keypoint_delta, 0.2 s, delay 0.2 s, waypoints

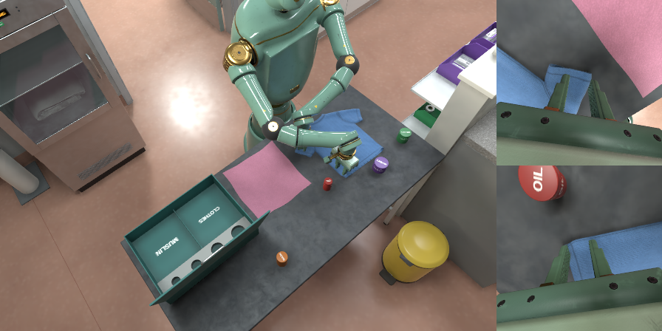R 295 1354 758, 0 100 -2, -60 1 80, 31. L 131 1349 874, 0 100 0, -93 1 37, 31. Base. Camera 1398, -6 86 50, 100 8 0

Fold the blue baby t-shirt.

R499516500501501501500501500 L503519499496501501505501499 B500500499
